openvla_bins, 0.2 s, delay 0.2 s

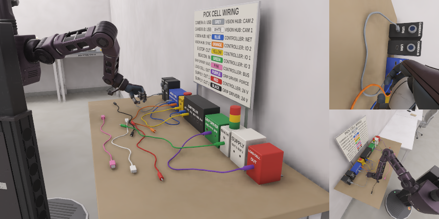R -111 -32 1345, 53 81 -24, 67 -23 71, 11, tips 14 23 90, 15 56 91, 5 37 62, -8 33 56, -18 32 50. Base. Camera 417, -2 -95 -30

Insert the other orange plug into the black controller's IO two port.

128 128 127 128 128 128 36 128 128 128 128 128 128 128 128 128 128 128 128 128 128 128 117 114 108
